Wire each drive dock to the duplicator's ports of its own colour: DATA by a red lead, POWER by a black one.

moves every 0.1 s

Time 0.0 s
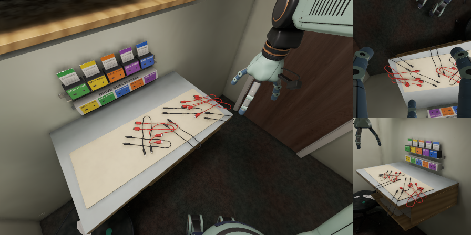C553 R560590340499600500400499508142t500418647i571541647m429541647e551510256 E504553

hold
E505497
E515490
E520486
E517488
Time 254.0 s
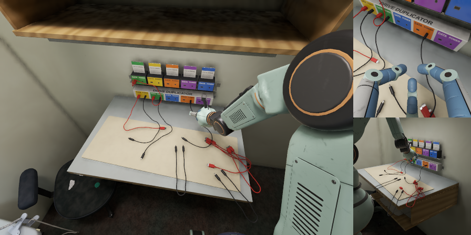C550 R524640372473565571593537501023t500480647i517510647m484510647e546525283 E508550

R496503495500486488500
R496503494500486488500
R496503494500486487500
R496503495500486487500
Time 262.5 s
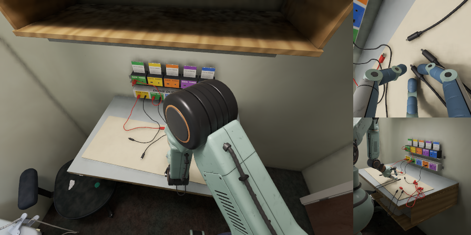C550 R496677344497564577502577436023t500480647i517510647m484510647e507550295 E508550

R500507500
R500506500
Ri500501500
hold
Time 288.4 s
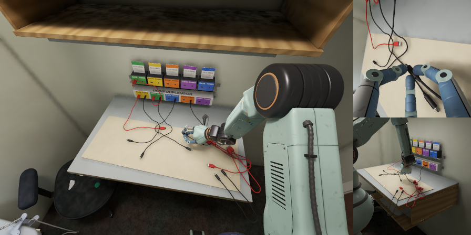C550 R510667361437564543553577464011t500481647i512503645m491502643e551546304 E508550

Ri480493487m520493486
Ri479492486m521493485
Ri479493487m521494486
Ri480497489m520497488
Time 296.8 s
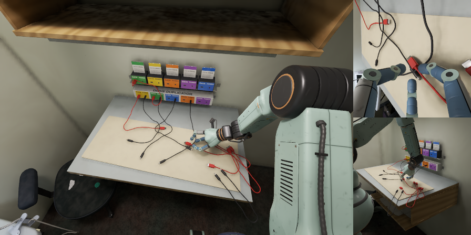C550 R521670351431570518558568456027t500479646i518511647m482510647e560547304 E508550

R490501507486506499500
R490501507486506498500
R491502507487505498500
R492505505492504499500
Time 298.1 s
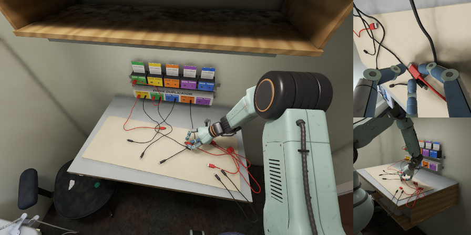C550 R515675354434574509554556438027t500479646i518511647m482510647e555552308 E508550

R499503499
hold
hold
R499501500
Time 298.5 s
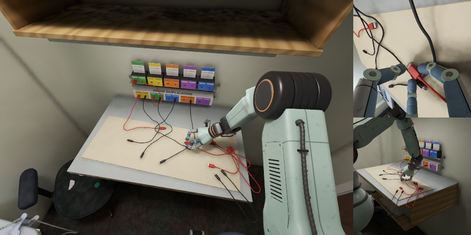C550 R515676354434574509554556438026t500479646i519510647m482510647e555552308 E508550

hold
Rt500505500i495499500m505497500
Ri495498500
Rt500505500m505497500
Rt500505500i495498500m505498500
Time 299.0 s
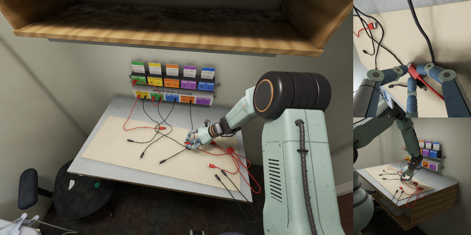C550 R515676354434574509554556438018t500484646i516508647m485508647e555553308 E508550

Rt500503499i495498498m506497498
Rt500512494i482491490m518490489
Rt500520489i472485481m528485480
Rt500517490i472487481m528486480
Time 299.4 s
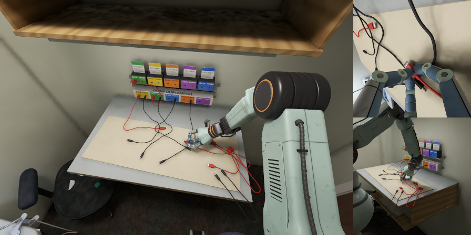C550 R515676354434574509554556438004t500496641i514502645m488501645e555553308 E508550

Rt500507496i476492485m524492485
Rt500503499i479494489m521494489
Rt500502499i480495489m520494489
Rt500502499i481495490m520495489
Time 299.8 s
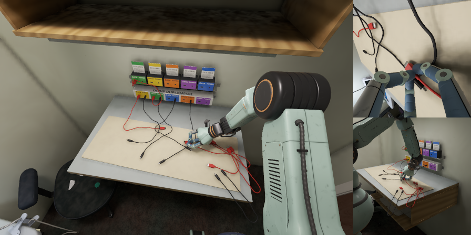C550 R515676354434574509554556438003t500497641i514502646m487501646e555553308 E508550

Rt500501500i483496492m518496491
R500498500t500499501i484497493m516497492
R500495500i485498493m515497493
R500492500t500498501i486498494m514498494
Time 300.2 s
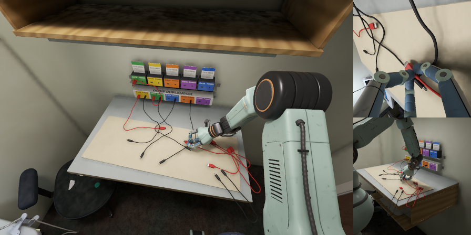C550 R515675354434574509554556438004t500497642i514502646m487501646e555552308 E508550

R500489500t500497502i488499495m512499495
R500484500t500497502i489500496m512499496
R500482500t500497502m511500496
R500483500i490500497m510500497
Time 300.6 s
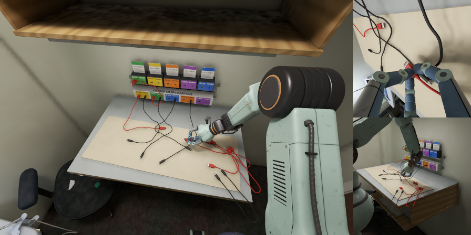C550 R515669354434574509554556438007t500494643i514502646m487502647e555547305 E508550

R500485500t500497501i492501497m509500497
R500492500t500494503i497503500m502503500
R500498500i496503500m503503500
Ri495503500m504504499
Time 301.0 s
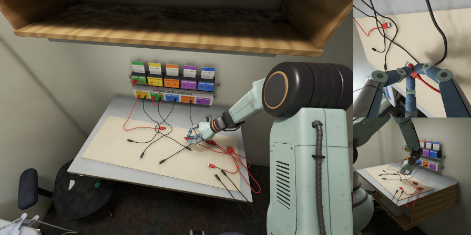C550 R515665354434574509554556438012t500488646i515505648m486505648e555545303 E508550

Ri494502498
Ri493501498m505501498
Ri492500497m506500497
hold
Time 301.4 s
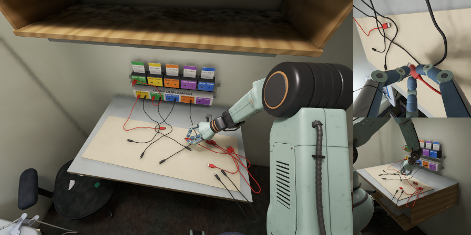C550 R515665354434574509554556438014t500487647i514508648m486508648e555545303 E508550

Ri492499497m507499497
Ri491498497m508498497
R495500499501499500500m509498497
R482501496505496501500i490498496m509498496
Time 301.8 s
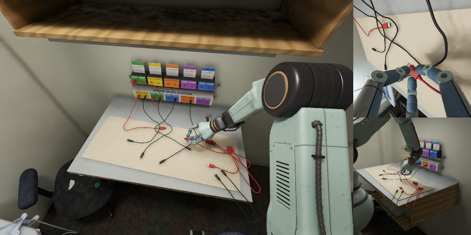C550 R514665354434574509555556438014t500487647i513508648m486508648e554545303 E508550

R470502493509493501500m510497496
R463503491512491500500i489497495
R461504490513490500500m511497496
R462505490513490501500i489497495m512497495
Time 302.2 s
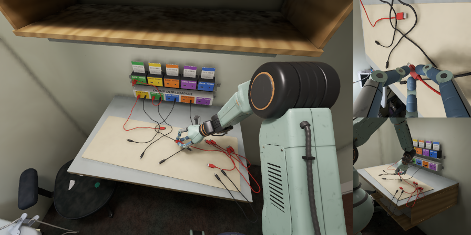C550 R500666351432572513561565455013t500487647i513507648m486507648e546544303 E508550

R463506490513490501500i488497495
R464509489513490500500i488497494m513497495
R468513490512491500500i487497494m513497494
R478518492510493501500
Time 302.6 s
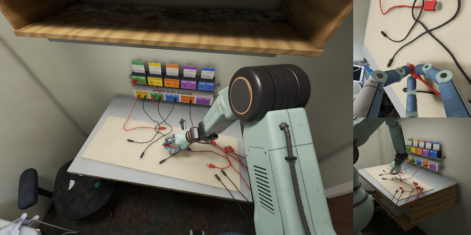C550 R484670347430570516566572478012t500487647i513506647m486506648e537547304 E508550

R488519496507495501500i486498494m514497494
R495514499504497500500
R499509500m515498494
R501506499i485498493m515498493
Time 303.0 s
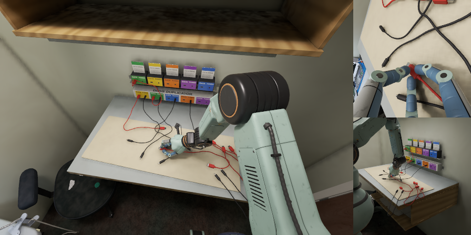C550 R481677346429568517567573486012t500487647i513506647m487506647e535552307 E508550

R501504499i484498493m516498493
R500502500
hold
Ri483498492m517498492
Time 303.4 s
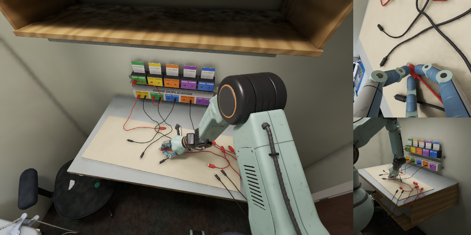C550 R481678345429568517567573486012t500487647i513506647m487506647e534553307 E508550

hold
Rt500492500i490503493m510502493
Rt500486500i496507494m504506494
Ri498508494m502507494
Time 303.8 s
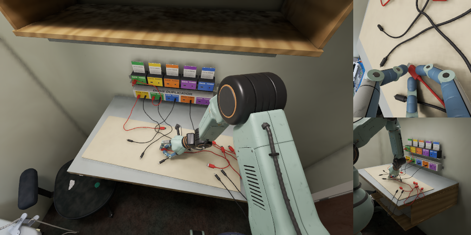C550 R481678345429568517567573486019t500480647i514509645m486509645e535553307 E508550

Ri500506496m500506496
Ri501505498m499505498
Ri502504500m498504500
Ri502504501m497504502
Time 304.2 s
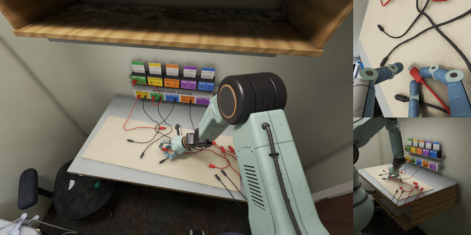C550 R481678345429568517567573486030t500473647i515515642m485514642e534553307 E508550

Ri503503502m496503503
Ri504503503m495503503
Ri505503504m494503504
R500501500i506503504m493503504
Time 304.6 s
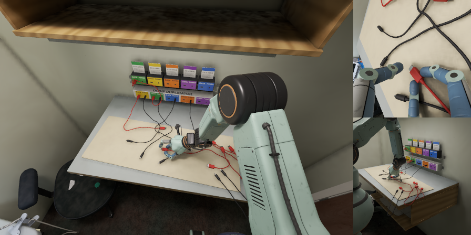C550 R481677346429568517567573486032t500473647i516516643m483514643e535553307 E508550

Ri507503504m492503504
R499501500i507502504m492502504
R499499500i508502504m492502504
R499496500i508501503m493502503
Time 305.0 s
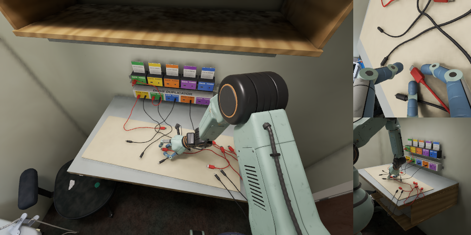C550 R481677346429568517567573486037t500473647i521515647m478514647e535552307 E508550

R500493500i506500502
R500491500i501498500m499500500
R500494500i498498499m503498499
Ri497498498m503498498
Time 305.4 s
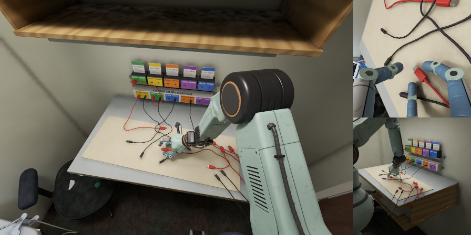C550 R481674345429568517567573486041t500473647i526515648m474515648e535550306 E508550

R500500500
Rm501499499
R501500500500500501500t500505500i495497500m505497500
R503502499500501504500i496498500
R505504498500502505500t500502500i498499500m502499500
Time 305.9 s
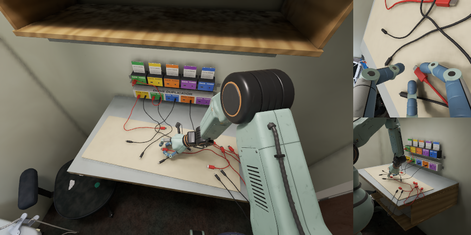C550 R482674345427566518565575485031t500477647i521512647m480512647e536551306 E508550

R505504499500502503500t500509496i489494495m511494495
R503504499t500502499i497499499m503498499
R501506499t500506498i492496497m508495497
R500507500t500497502i504502502m496502502
